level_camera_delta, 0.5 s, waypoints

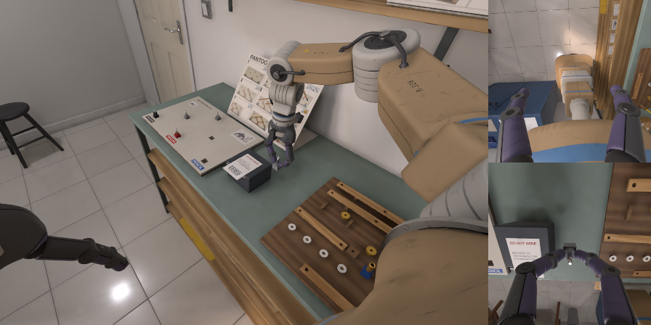R 104 498 553, 0 100 1, 64 1 -77, 13, tips 0 -15 145, 0 15 146. L -211 287 88, 0 100 -1, 76 0 65, 126, tips 0 75 146, 0 -74 147. Base. Head -40 42. Camera 637, 0 67 74, 100 0 0

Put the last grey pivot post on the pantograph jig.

R499500501500500500487t500508497i500488495 L500500501500500500500 B560500500 E500500
